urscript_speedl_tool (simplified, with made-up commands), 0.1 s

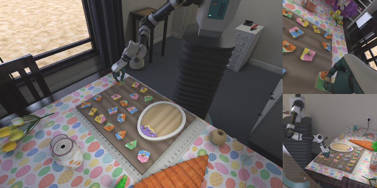R -140 646 848, 0 100 -1, -89 0 -46, 1, tips 15 35 125, 16 59 126, 7 44 70, -10 41 62, -21 39 56. Base. Camera 723, 0 67 74, 100 0 0

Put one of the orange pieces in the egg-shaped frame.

speedl(in_tool([0.219, -0.082, -0.043, -0.01, 0.00, -0.55]), a=5)
rq_move(255)
set_thumb([0.000, 0.000, 0.000])
set_index([0.000, 0.000, 0.000])
set_middle([0.000, 0.000, 0.000])
set_ring([0.000, 0.000, 0.000])
set_little([0.000, 0.000, 0.000])
set_base([0.000, 0.000, 0.00])
